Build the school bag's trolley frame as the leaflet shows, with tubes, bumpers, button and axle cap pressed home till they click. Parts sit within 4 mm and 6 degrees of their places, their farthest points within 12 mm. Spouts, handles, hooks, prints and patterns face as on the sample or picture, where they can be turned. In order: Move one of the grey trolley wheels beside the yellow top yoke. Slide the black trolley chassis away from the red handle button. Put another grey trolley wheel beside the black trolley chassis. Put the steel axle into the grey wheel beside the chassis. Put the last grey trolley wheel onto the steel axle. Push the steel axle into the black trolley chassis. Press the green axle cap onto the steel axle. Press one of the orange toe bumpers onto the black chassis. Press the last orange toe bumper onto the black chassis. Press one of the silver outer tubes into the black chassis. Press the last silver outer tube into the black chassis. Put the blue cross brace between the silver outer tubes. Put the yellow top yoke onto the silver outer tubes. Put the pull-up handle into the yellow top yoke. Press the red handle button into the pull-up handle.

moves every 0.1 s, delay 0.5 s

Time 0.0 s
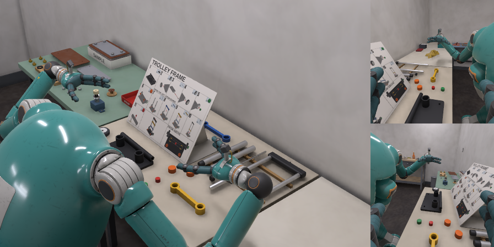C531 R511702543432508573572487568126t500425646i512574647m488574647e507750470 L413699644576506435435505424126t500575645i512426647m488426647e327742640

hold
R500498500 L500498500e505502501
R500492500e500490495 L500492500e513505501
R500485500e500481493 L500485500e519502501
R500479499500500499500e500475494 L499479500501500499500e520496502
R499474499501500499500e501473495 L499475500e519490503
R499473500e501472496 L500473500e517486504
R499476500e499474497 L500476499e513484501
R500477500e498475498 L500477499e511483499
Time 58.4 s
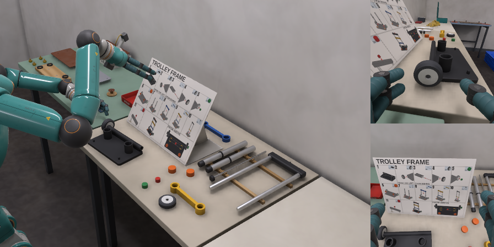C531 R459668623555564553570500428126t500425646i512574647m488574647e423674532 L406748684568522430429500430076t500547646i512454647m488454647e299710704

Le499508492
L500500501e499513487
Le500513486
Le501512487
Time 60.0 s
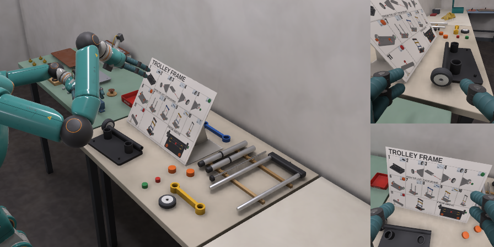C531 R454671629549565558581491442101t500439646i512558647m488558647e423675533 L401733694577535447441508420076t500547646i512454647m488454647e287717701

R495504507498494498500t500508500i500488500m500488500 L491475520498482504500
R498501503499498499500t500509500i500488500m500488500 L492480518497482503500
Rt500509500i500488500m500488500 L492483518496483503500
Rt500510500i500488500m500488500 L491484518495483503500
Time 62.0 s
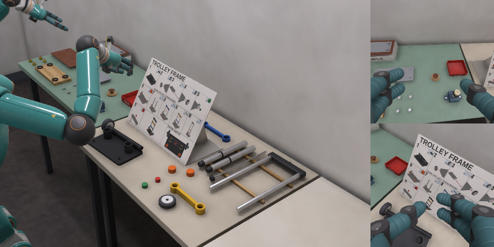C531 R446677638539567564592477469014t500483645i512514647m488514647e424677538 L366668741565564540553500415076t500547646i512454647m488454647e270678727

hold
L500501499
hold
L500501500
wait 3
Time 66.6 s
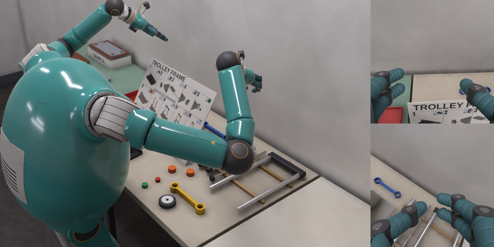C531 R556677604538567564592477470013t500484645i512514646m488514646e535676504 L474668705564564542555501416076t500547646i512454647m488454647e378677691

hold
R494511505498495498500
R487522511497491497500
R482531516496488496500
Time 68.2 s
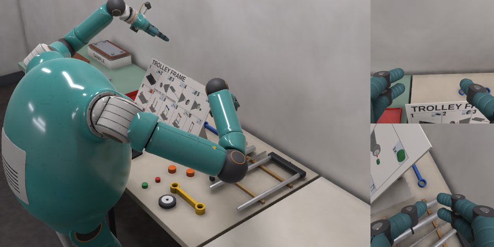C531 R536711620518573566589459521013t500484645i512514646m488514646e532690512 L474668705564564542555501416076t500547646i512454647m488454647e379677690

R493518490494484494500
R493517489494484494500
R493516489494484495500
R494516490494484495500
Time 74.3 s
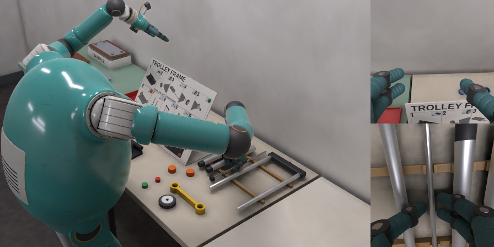C531 R546755602503600506440497580013t500484645i512515647m488514647e536680527 L474668705564564542555501416076t500547646i512454647m488454647e379677690

R499519500
R499521500
R499519499m500510503
R499516499
R499513499i500504502m500511503
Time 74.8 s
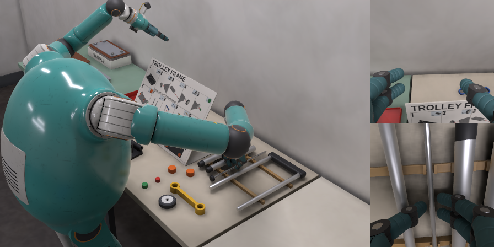C531 R546755602504600506440497580013t500484645i512514646m488513646e536680527 L474667705564564542555501416076t500547646i512454647m488454647e379677690

R499510499
R499510500i500504502m500511503
Rm500510503
hold
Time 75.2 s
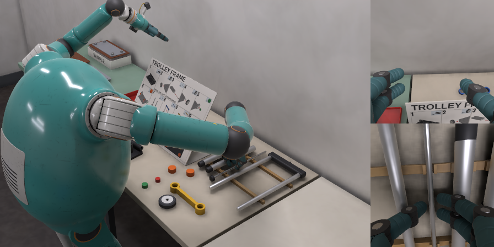C531 R546755602503600507440496580012t500484645i512514646m488513646e535680527 L474668705564564542555501416076t500547646i512454647m488454647e379677690

Ri500502501
Rt500504500i500496500m500501502
Rt500505500i500494499m500497500
Rt500505500i500494499m500496500
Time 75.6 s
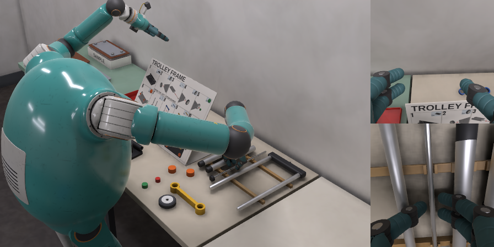C531 R546755602503600506440497580014t500484645i512516647m488515646e536680527 L474668705564564542555501416076t500547646i512454647m488454647e379677690

Rt500505500i500494500m500495500
Rt500505500i500495500
Rt500501500i500496500m500497501
Rt500504498i500497498m500498499
Rt500508496i500495497m500495497
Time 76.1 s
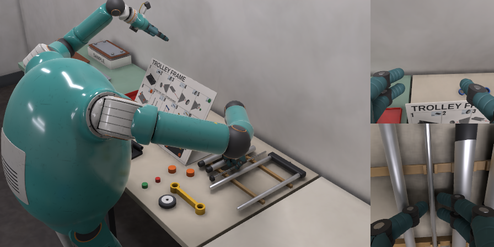C531 R546755602504600506440498580009t500487645i512513647m488512647e536680528 L474667705564564542555501416076t500547646i512454647m488454647e379677690

Rt500509496i500495497m500495497
Rt500509496i500494497m500494497
Rt500509496i500493497m500493497
hold
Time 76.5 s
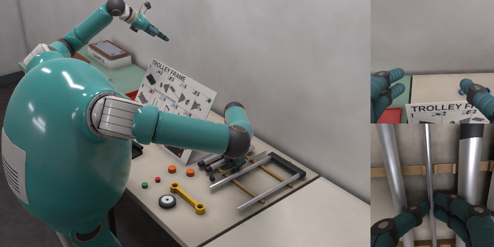C531 R546757602504600504441499580003t500489646i512510647m488509647e535681528 L474668705564564542555501416076t500547646i512454647m488454647e379677690

Rt500511496i500492497m500492497
R499503499
R499499499t500512495i500490496m500491496
R499494499t500513494m500490496
R500490500i500489495m500489495
R500490500i500491496
R499495500i500494498m500495498
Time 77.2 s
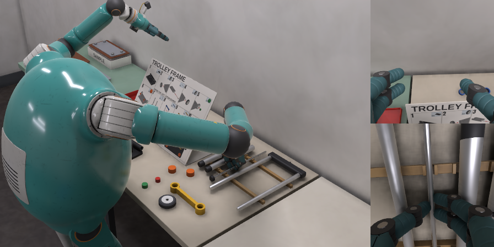C531 R546757602505600504441500580002t500490645i512509646m488509646e535681529 L474667705564564542555501416076t500547646i512454647m488454647e379677690

R500499500t500507496i500494498m500495498
Rt500508496i500493498m500494498
Rt500509496i500493497m500493498
Rt500510495i500492496m500493497
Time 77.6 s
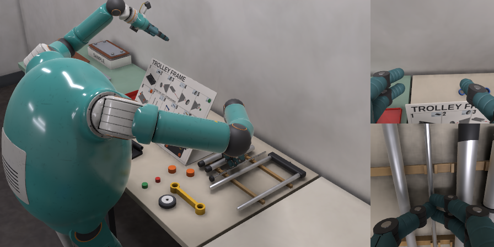C531 R546753601504600503440500580000t500497643i512504644m488504644e536679528 L474667705564564542555501416076t500547646i512454647m488454647e379677690

Rm500492497
R500502500t500505498i500496499m500497499
R500503499t500498501i500501501m500501501
Ri500502501m500502501
hold
Ri500499500
Ri500499500
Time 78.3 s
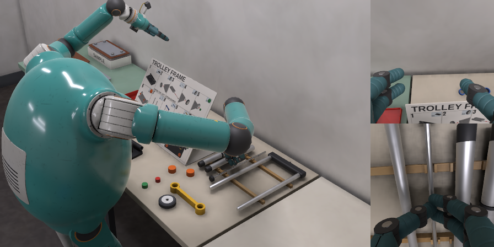C531 R546752602504600503441500580000t500497643i512503645m488503645e536679528 L474667705564564542555501416076t500547646i512454647m488454647e379677690

hold
R500500500i500501500 L500500500
R499500499501500501500t500497501i500503500m500503500
R498501498t500492502i500507501m500507501
R497502498501500501500t500489502i500509501m500509501
R497501498502500501500
R497501498502500501500t500495500
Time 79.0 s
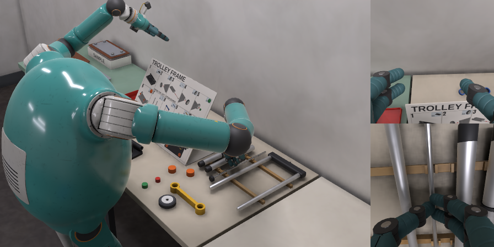C531 R546753601504600503441500580000t500495644i512505646m488505646e536679528 L474668705564564542555501416076t500547646i512454647m488454647e379677690

R497502498501500502500
R497502498501500502500
R498501498502500501500
R498501498502500501500
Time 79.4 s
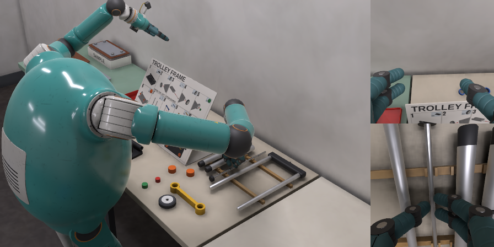C531 R545753601503600505441498580007t500487646i512511647m488512646e536679527 L474667705564564542555501416076t500547646i512454647m488454647e379677690

R498501498501500501500
hold
hold
hold
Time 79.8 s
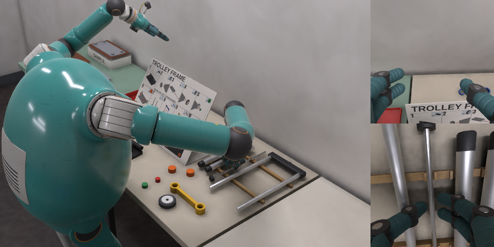C531 R544754600501600507441495580013t500484645i512514647m488514647e536680524 L474668705564564542555501416076t500547646i512454647m488454647e379677690

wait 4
R500502500
R500505500
R500507500
R500507500
R500507500
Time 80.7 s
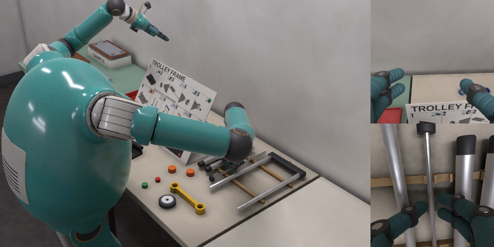C531 R543754599500600509441493580013t500484645i512514647m488514647e536680523 L474668705564564542555501416076t500547646i512454647m488454647e379677690

R500506500
Ri500501500
R499502500
hold
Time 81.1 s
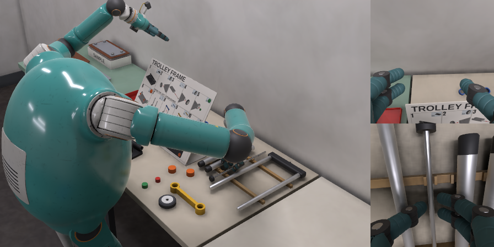C531 R543756599500600509441493580013t500484645i512514647m488514647e536681523 L474668705564564542555501416076t500547646i512454647m488454647e379677690

hold
Rt500504500i500497500m500496500
Rt500505500i500496500m500495500
hold
Rt500505500i500496500m500495500
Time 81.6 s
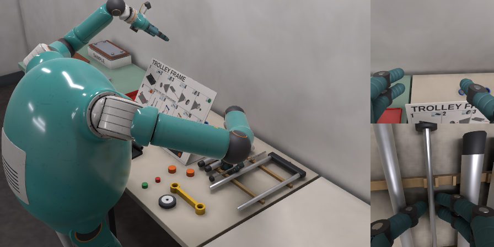C531 R543758599500600509441493580012t500484645i512513646m488514647e535682523 L474668705564564542555501416076t500547646i512454647m488454647e379677690

Rt500499500i500496500m500495500
Rt500503499i500498499m500498499
Rt500509496i500494497m500494497
Rt500516493i500491496m500490495
Rt500517492i500490495m500489494
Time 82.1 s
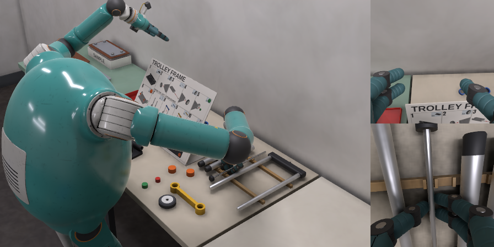C531 R543758599500600509441493580005t500488646i512510646m488511647e535682523 L474668705564564542555501416076t500547646i512454647m488454647e379677690

Ri500489495m500488494
hold
Ri500489495
hold
R500499500
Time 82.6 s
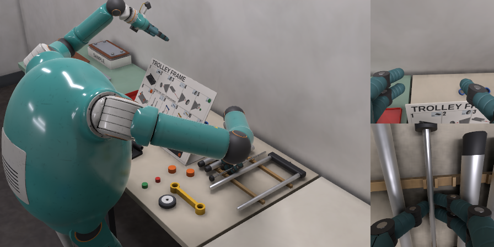C531 R543758599500600509441493580002t500489645i512509646m488509647e535682523 L474668705564564542555501416076t500547646i512454647m488454647e379677690

R500495500
R501490500
R501488499
R500489499
Rt500508496m500493497
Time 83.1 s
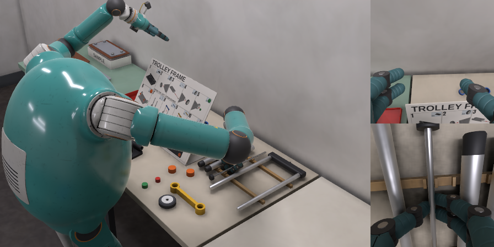C531 R543758599500600509441493580001t500491645i512508646m488509646e535682523 L474668705564564542555501416076t500547646i512454647m488454647e379677690

R500498501
Rt500493504i500501503m500505503
hold
R499500500t500497501i500503501m500502501
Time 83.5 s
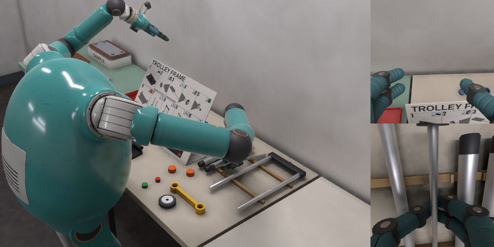C531 R543754599500600509441493580000t500497642i512504644m488504644e536681523 L474668705564564542555501416076t500547646i512454647m488454647e379677690

R499503500t500506497i500498498m500495498
R500506500t500514493i500493495m500489495
R500508500t500514493i500492496m500489495
R500508500i500492496m500490495
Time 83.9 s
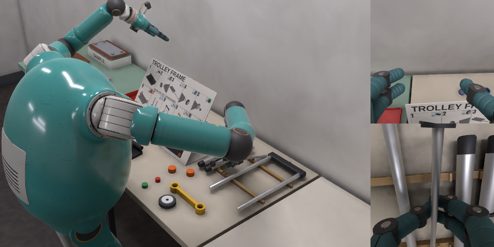C531 R543753599500600509441493580000t500496643i512504644m488504645e536680523 L474668705564564542555501416076t500547646i512454647m488454647e379677690

R500508500m500491496
R500507500
R500505499
hold
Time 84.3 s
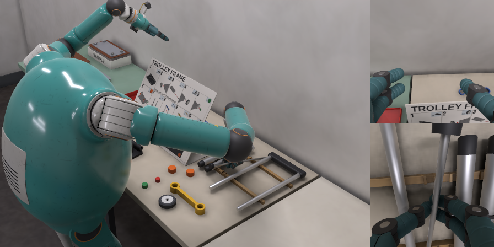C531 R543754599500600509441493580000t500495643i512504645m488506646e536681523 L474668705564564542555501416076t500547646i512454647m488454647e379677690

hold
hold
Rt500502499i500498500m500498499
Rt500496502i500503502m500503501
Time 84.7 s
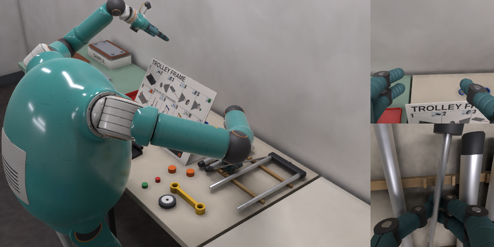C531 R543758599500600509441493580000t500497643i512504644m488504645e535682523 L474668705564564542555501416076t500547646i512454647m488454647e379677690

Rt500488503i500510502m500510502
Rt500489502i500510501m500510501
Rt500491501m500508501
Rt500495500
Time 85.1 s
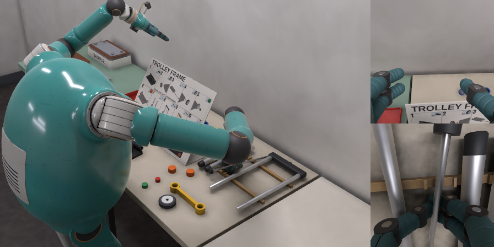C531 R543758599500600509441493580000t500497643i512504644m488504645e535683523 L474668705564564542555501416076t500547646i512454647m488454647e379677690

Rt500498500i500503501
Ri500504501
Rm500502500
Ri500504501
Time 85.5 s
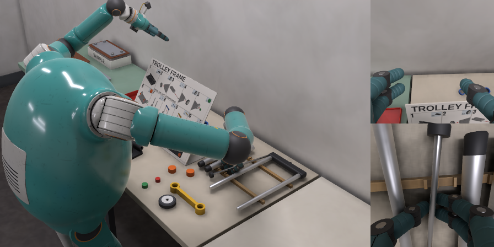C531 R543758599500600509441493580008t500487645i512512646m488512646e535683523 L474668705564564542555501416076t500547646i512454647m488454647e379677690

Ri500504501
Ri500504501
Ri500505501
Rm500502501
Ri500505502
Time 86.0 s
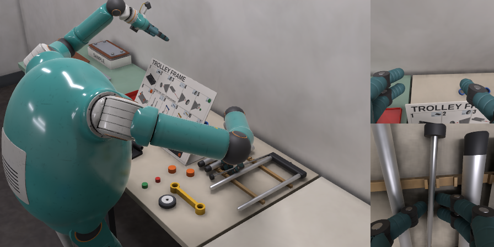C531 R543758599500600509441493580012t500484645i512513646m488514646e535682523 L474668705564564542555501416076t500547646i512454647m488454647e379677690

R499500502500501500500
R499500502499502500500
R500500502499502499500i500505501
R500500502
R500499502500501499500
R500499502499502500500
R500500502499502500500m500499500
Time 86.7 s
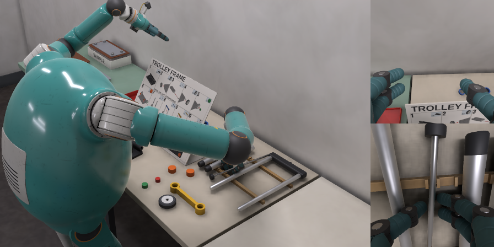C531 R544758599500600509441493581013t500484645i512514647m488515647e535682523 L474668705564564542555501416076t500547646i512454647m488454647e379677690

R499500501m500499500
R499500501499502499500i500505501
hold
hold
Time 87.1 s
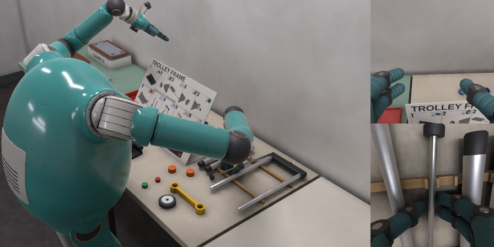C531 R544758599501600508443494582014t500484645i512514647m488515647e535682523 L474668705564564542555501416076t500547646i512454647m488454647e379677690

R500500502500502500500
R500500502499502499500
R500500501499502499500
hold
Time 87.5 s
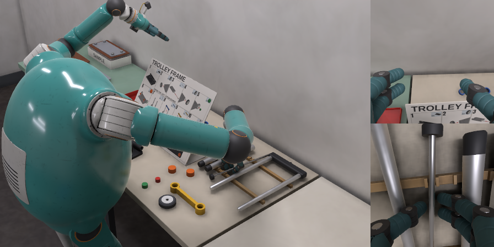C531 R544758599502600506445496583014t500484645i512515647m488515647e535682524 L474668705564564542555501416076t500547646i512454647m488454647e379677690

R500500501499502500500
hold
R500500502499502499500
hold
